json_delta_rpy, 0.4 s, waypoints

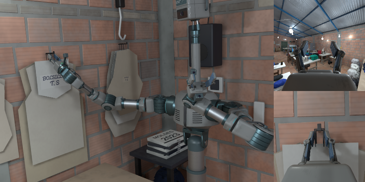R 413 -799 1728, -6 -81 58, -100 8 1, 31. L 487 281 1640, 60 56 57, 68 -73 -1, 70. Base. Camera 1447 739 1775, -76 -63 -17, -63 78 -5

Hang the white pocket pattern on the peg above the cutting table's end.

{"right": {"position": {"x": 0.1, "y": 0.0, "z": 0.8}, "grip": 0.73}, "left": {"position": {"x": -0.1, "y": 0.3, "z": 0.0}, "rotation": {"roll": 0.2, "pitch": 0.4, "yaw": 0.1}}}
